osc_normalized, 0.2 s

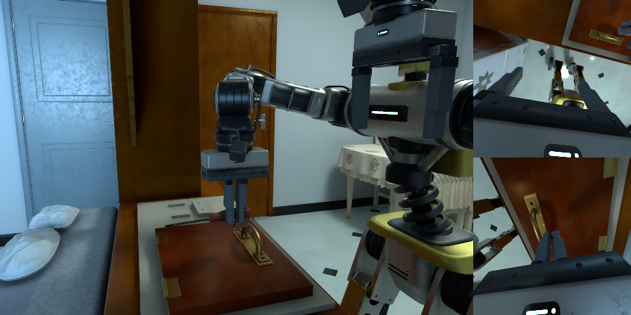R 451 27 91, -1 0 -100, 100 0 -1, 8. L 311 233 269, 0 0 -100, 0 -100 0, 110. Base. Camera 619 563 298, -30 -94 -17, -95 30 0

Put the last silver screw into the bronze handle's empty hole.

[-0.024, 0.239, -0.015, 0.000, 0.000, 0.000, 1.00, 0.000, 0.000, 0.000, 0.000, 0.000, 0.000, -1.00, 0.000, 0.000, 0.000]
